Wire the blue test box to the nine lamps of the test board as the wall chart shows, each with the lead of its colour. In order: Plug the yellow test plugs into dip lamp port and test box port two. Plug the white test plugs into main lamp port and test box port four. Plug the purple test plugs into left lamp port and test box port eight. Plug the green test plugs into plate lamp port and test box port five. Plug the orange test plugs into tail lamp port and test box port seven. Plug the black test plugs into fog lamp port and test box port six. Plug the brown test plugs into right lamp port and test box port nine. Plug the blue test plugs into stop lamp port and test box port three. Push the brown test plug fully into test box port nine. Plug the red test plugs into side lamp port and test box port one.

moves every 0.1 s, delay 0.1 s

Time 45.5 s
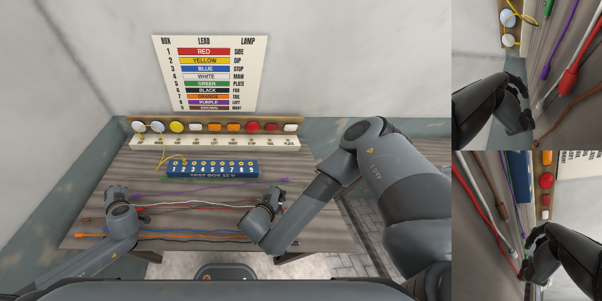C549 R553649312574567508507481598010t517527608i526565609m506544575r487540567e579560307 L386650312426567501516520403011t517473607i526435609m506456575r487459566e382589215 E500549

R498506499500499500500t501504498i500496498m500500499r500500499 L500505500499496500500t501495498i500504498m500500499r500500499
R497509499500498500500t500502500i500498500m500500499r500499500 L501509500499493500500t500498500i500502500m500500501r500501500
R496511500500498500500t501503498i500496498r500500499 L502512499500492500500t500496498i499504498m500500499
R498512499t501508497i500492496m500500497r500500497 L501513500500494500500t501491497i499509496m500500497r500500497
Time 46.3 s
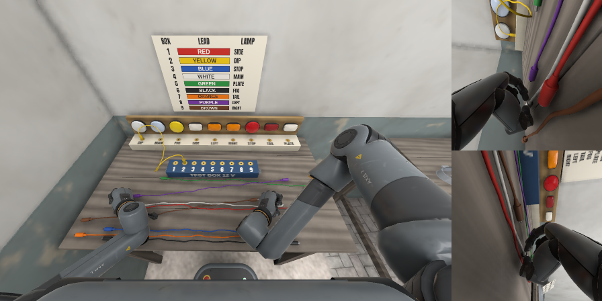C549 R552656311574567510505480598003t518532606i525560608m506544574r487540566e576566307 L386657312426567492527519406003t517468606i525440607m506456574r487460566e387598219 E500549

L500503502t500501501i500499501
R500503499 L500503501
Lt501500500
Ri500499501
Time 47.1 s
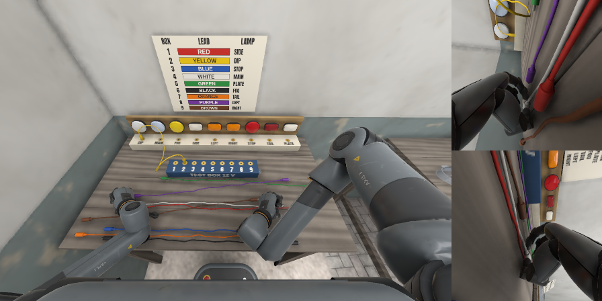C549 R552657310573567510505480598007t517530607i525563609m506544575r487540566e576567307 L386658313426567492527519406007t516470607i525438608m506456575r487460567e388598220 E500549

hold
Rt500503500 Li499505500
Rt500502500i499495500 Lt500500499i500501499
Rt500502500 Lt501494497i499506497m500500498r500500498
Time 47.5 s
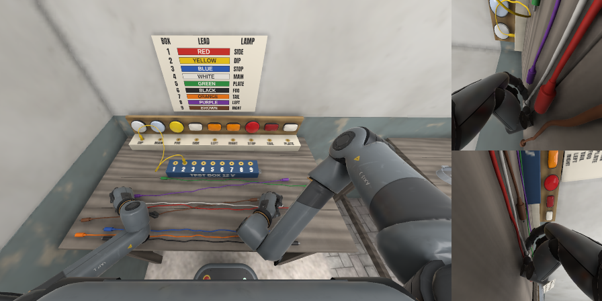C549 R552657310573567510505480598002t517534608i525561609m506544575r487540566e576567307 L386658313426567493527520406002t517467608i525441609m506456575r487460567e388598220 E500549

Rt500503500 Lt502488494i499511494m500500497r500500497
R501503498t501501499i500497499 Lt502486494i499513493
Rt501507496i499491496m500500497r500500498 Li499514492m500500497r500500497
Rt502512493i499486492r500500497 Lm500500497r500500497
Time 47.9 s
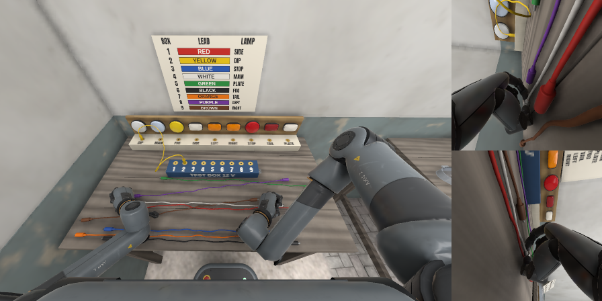C549 R552657310573567510505480598001t517535608i525561609m506544575r487540566e576567307 L386658314426567493527520406000t517465606i525441608m506456572r487460564e388598220 E500549

Rt502514493i499485492m500500497 Lm500500497
R500500498m500500497r500500497 L501501498m500500497r500500497
R499497498m500500497r500500497 L501498498e497496501
R499492499m500500497 L501492499499500500500i499515492m500500497r500499497
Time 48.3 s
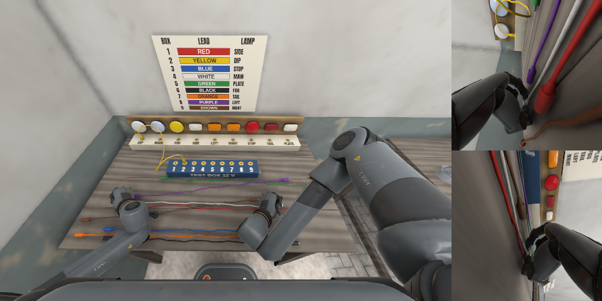C549 R552657310573567510505480598000t515536607i525560609m506544571r487540563e576567307 L386658313426567492527520406000t516465607i525441608m506456569r487460561e388598219 E500549

R498487500t504509495i499489493m500500497r500500497e497487504 L502486500t503489495i499514492m500500497
R498484500t503505497i499493496m500500497e494484505 L503485499t502493497i499510495m500500497r500499498
R498484500m500500497r500501497e496482505 L503485500t502496498i499507496m500500497r500499498
R498487500t503505498m500500497e496485504 L502487500m500499498
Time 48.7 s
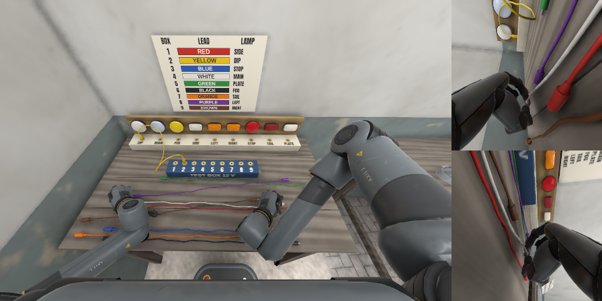C549 R551652309573567510505481598000t515536607i525559609m506544567r487540560e575562308 L387653313426567492528519406000t516465607i525441609m506456565r487459558e386596219 E500549

R499491500t502505498m500500497r500501498e496489503 L501490500t502495498r500499499
R499495500 L501495500r500499500
hold
R500500500i500494497m500501499r500501499
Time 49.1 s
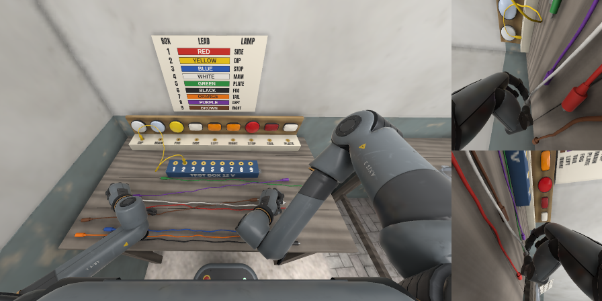C549 R551647309573567510505481598000t516535607i525559609m506544564r487542557e573558309 L388649313426567492528519406001t517466607i525442609m506455563r486458556e386595219 E500549

hold
R500500500t502506497i500493496m500501500 L500499500t502494498i500508495
R498495502499498503500t502508496i499491495 L500494502502499498500t502492497i499510494
R495489504497497506500t502509496 L500488504504497495500t502491497
R492481507494495509500t502510496i499490495 L499480507506495491500i499511494
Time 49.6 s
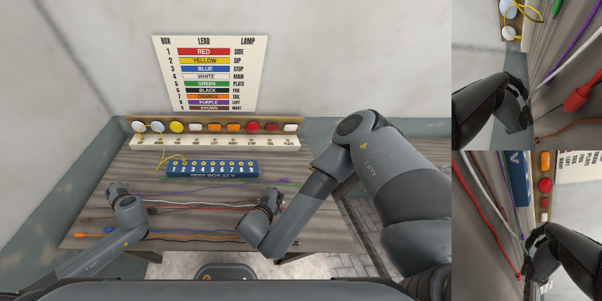C549 R550647310572568510504481598000t516535607i525559609m506545563r486542556e574556309 L388648313427568492528519406001t517466607i525442609m506455563r486457557e386595219 E500549

R490475510493494511500 L499475509507495489500
R491480509494495509500t503511495i499489494 L500479508506496492500
R495488505496496506500t503513494i499487492 L500487505504497495500
R496492503497497504500t503512494 L499492504503498496500
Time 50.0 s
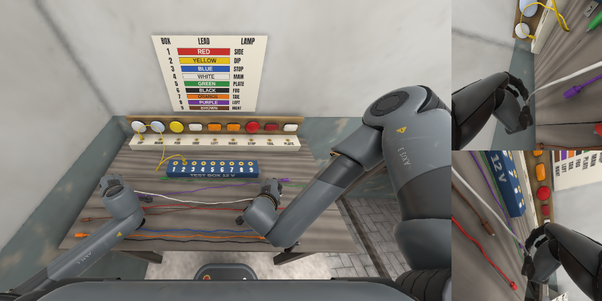C549 R546638313562578508498490600000t515536607i525559610m506545563r486543556e582543307 L388639317438578494538523410001t517466607i525442609m506455563r486457557e386595218 E500549

R495494503497498504500t503509496i499490494e519503491 L499492503503498497500e498498501
R496493503498498504500e531515485 L500492503502498497500
R491495501497497505500t504510495i499489493e538536479 L500492503502498497500
R489495501497496505500t504512494i499487492e545557467 L500492503503498497500
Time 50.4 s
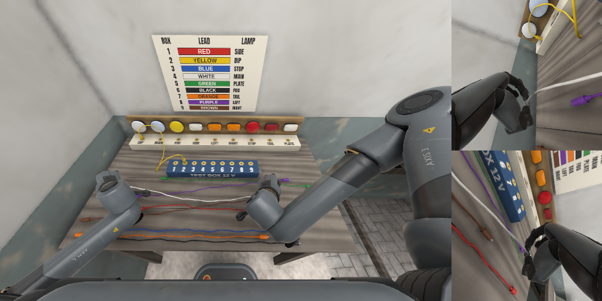C549 R544635315556582507495495600000t515536607i525559610m506545563r486543556e591543302 L388636318442582495542525413001t517466607i525442609m506455563r486457557e386595218 E500549

R501493505499498503500t504515492i499485490e542561457 L500492503503498497500
R505492505499499502500t505517491i499483489e530550459 L500492503502498497500
R501492504499498503500t505519490i498481487e519540465 L500493503502499496500
R496491505498497504500t506520488i498479485e513543464 L498491505503498495500
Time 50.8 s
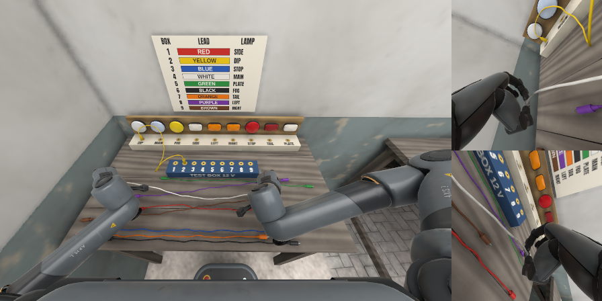C549 R542632316551586506492498600000t515536607i525559610m506545563r486543556e607566286 L387633320446584497546526415001t517466607i525442609m506455563r486457557e386596218 E500549

R494488507496496506500e507551458 L498488507505496494500
R495486509495496508500e500549459 L499484509506496493500
R496485510496496508500e494540468 L499484508505496492500
R494484511496495508500e490532478 L499483509506496492500
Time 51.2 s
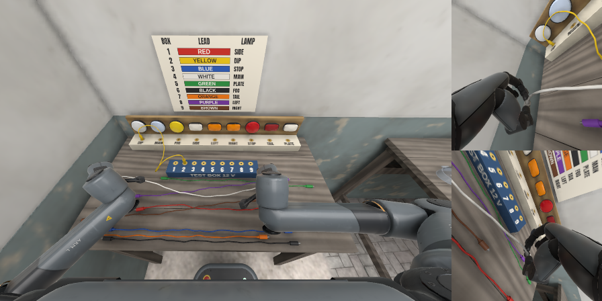C549 R540627319543590503487504599000t514537607i525559610m506545563r486543556e610586270 L387628323455589500552527419001t517466607i525442609m506455563r486457557e387597219 E500549

R490479516493492512500e490522489 L497478515509494488500
R488473522489490516500t507519489i499480486e492509502 L495472521511491484500
R487471526488489518500t506515492i499484489m500500499r500501500e493501511 L495470526512490483500
R487472528488489519500t506517490i498482487 L495472528513490482500
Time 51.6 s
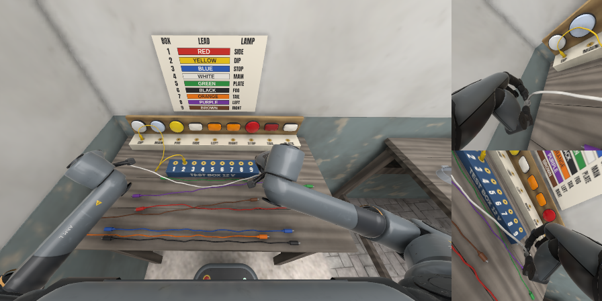C549 R535618326526596495474512596000t514537607i525559610m506545563r486543556e606596265 L387618330472596508565525428001t517466607i525442609m506455563r486457557e389601225 E500549

R488475530488490520500t506515492i499483489 L494475530514490482500
R488478532488490520500t506517490i498482487 L494478533514491482500t503489496i499512492
R490482534488489519500t507519489i499480485m500500501 L493482536513491482500t503487494i499514490
R491485536488489519500t507520488i499479484 L492485539513490482500t504485493i499516488
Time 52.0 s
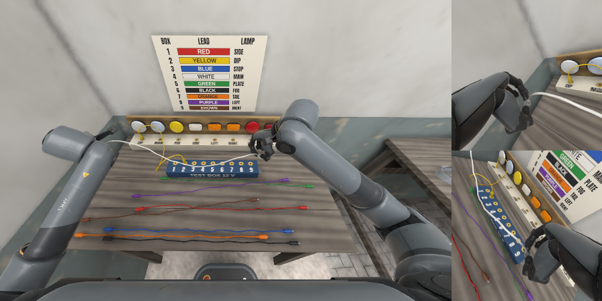C549 R529607338500598479454519587000t514537607i525559610m506545563r486543556e601596273 L385607344497597525581518444001t517466607i525442609m506455563r486457557e394607238 E500549

R492488538488489519500 L491488542513490483500t504483492i499517487e511502535
R492490540488489519500 L491490543513490483500t505481490i499519485e511500534
R492491540488490519500 L491490543514490482500t505479489i499521484e513499534
R490492539488491519500 L493492542514490483500e514499532
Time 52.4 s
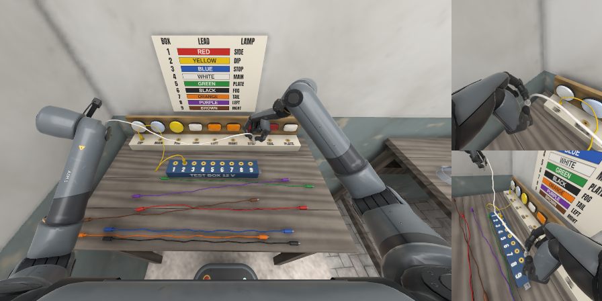C549 R524601354478588459434518573000t514537607i525559610m506545564r486543556e591593286 L382601363517588544591503459001t516466607i525442609m506455563r486457557e399609254 E500549

R480500531491495515500 L503500535511491487500i498521483
R467509522495501509500 L515509526507493492500
R455518513498507504500 L525517516503495496500
R448524507500510501500 L532523510501497499500t505482492i499518486
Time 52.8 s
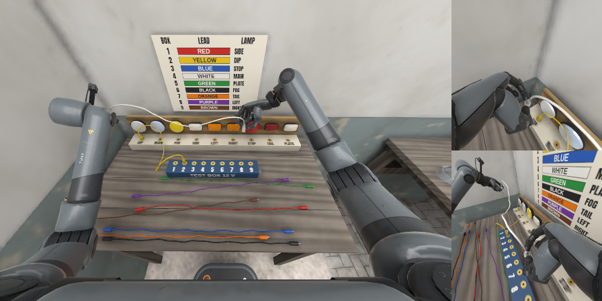C549 R514600367464575444425512565000t514537607i525559610m506545564r486543556e577587297 L385600379528575560595489470001t516466607i525442609m506455563r486457557e406609265 E500549

R445527504501512500500 L535527508501497500500t505487494i499515489m500499499r500499499
R444529504501513500500 L536529510501497500500t504491497i499511492
R448534499501513500500 L533534512500495500500
R455537493500513501500 L529538514501494499500m500501500e518506503
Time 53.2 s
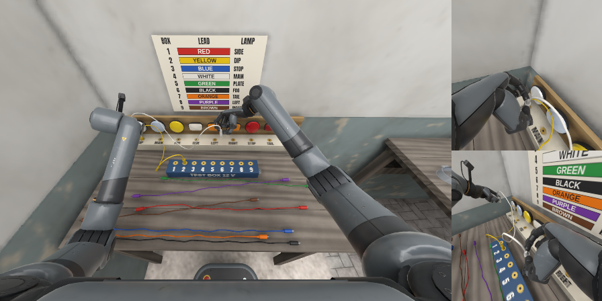C549 R490611371454574450436511576000t514537607i525559610m506545564r486543556e566593298 L400611384526574562596488474001t517466608i525442609m506454562r486457556e415613266 E500549

R471537485501511503500 L520539515501493499500e515504503
R487535478501509504500 L509539514501492499500e514502505
R497531479501507503500t507519489i499480485 L503534510502493499500t502489495i499512491m500500501r500501501
R500526485501504502500t506515492i499483488m500500499r500500499 L501527507502496499500t503487494i499514490
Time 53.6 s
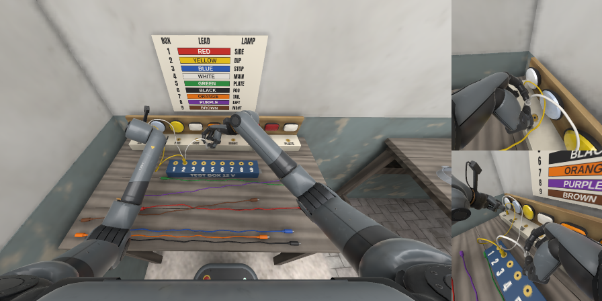C549 R477626366444572458448509585000t514537607i525559610m506545564r486543556e563604289 L409629391520573565598487484001t517466608i525442609m506455562r486456556e423615268 E500549

R500519492500502501500t506510495i499487492m500500498 L500520504501498499500
R500513497t505508496i499489493m500500499 L499513501t502491496i499511492
R500507499 L499506500500499500500
R500502499
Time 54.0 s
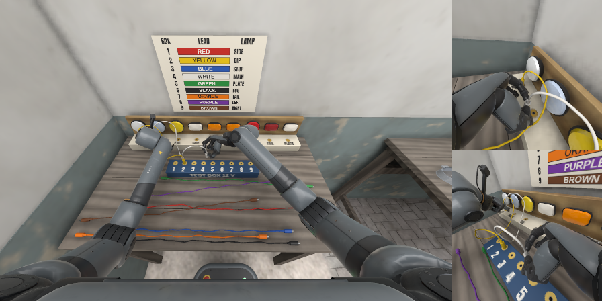C549 R476635362441571461451507587000t516536607i525559610m506545562r486543555e564609283 L409638393518572567598487488001t517466608i525442609m506455563r486457557e425616268 E500549

hold
L500500499
hold
hold
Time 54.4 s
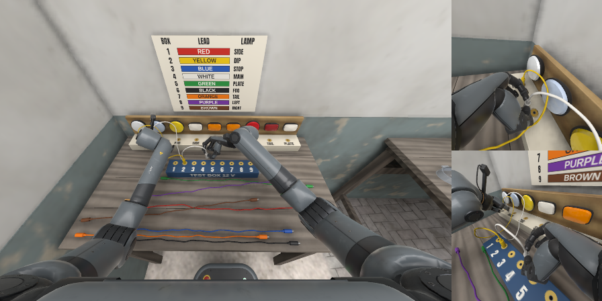C549 R476636362441571461451508587000t516536607i525559610m506545562r486543555e564609283 L409638393517572567598487489001t517466608i525442609m506455563r486457557e425616269 E500549

hold
R497500497499500500500 L502500505
R493501493 L504501510499500500500
R490503492498500500500 L504502513
R491504492 L504503512
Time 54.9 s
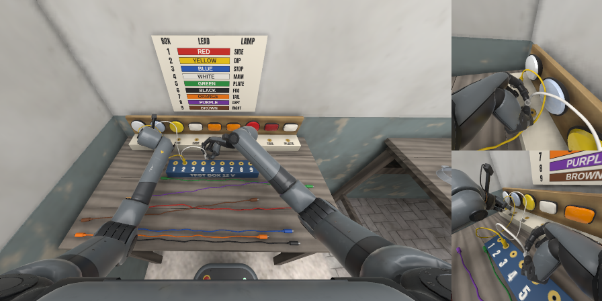C549 R475636360441571460451508587000t516536607i525559610m506545562r486543555e563609282 L409639395517572567598487489001t517466608i525442609m506455563r486457557e426615271 E500549

R494504494499500500500 L503504508
R497504497 L502505504
R500504499 L501504501t502489495i499510494
R500505500 L500504500
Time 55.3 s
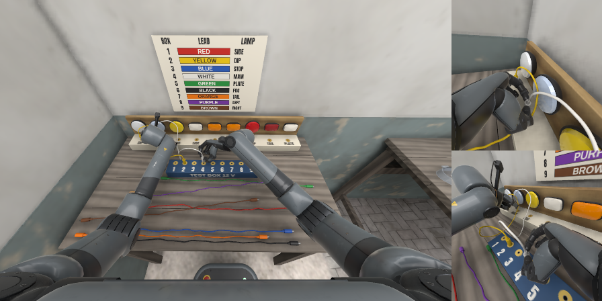C549 R472638358441570459451510587000t516536607i525559610m506545562r486543555e562610281 L411641399517573566598487489001t517466608i525442609m506455563r486457557e427613274 E500549

R500505500 L500505500
R500504499 L500505500
R500504499 L500505500
R500505500t503511495m500500501r500500501 L500504500
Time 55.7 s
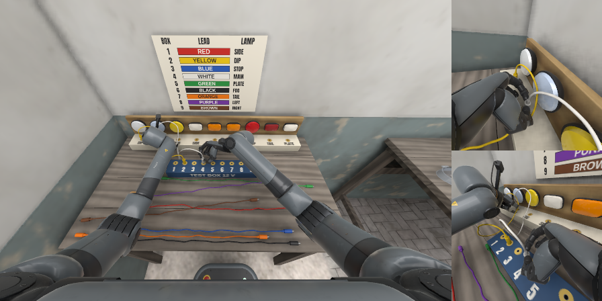C549 R472639358441570459451510587000t516535607i525559609m506545562r486543555e562611281 L411643399517573566598487489001t516466607i525442609m506455563r486457557e427614274 E500549

Rt503513494i499487492 L500504500t503487494i499512493
Rt504515492i499485490 Lt503485493i499514491
Rt504517491i499483488 Lt504483491i499516489
Rt505519490i499481487 Lt504481490i499518488
